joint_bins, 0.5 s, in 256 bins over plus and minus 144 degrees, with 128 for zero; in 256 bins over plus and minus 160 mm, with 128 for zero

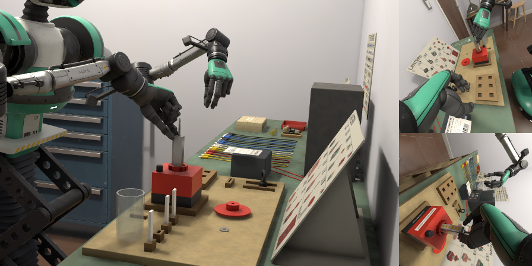R joints 79 59 -75 135 56 -49 -20, 452 -45 198, 63 0 -78, 1 100 1, 10, tips 15 29 124, 15 65 126, 7 44 69, -10 41 62, -22 40 56. L joints 48 59 -16 99 100 -94 -31, 466 283 236, -15 -8 -99, -46 89 -1, 32, tips 15 -23 124, 23 -70 126, 6 -71 126, -10 -40 66, -22 -40 60. Torso joints 223. Base. Camera 800 -1215 438, -23 95 -19, 97 24 4

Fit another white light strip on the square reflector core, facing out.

134 128 132 130 128 116 146 25 128 128 128 128 127 127 128 128 130 128 128 130 128 128 129 128 128 128 128 128 128 128 85 128 128 128 128 128 128 128 128 128 128 128 128 128 128 128 128 128 128 128
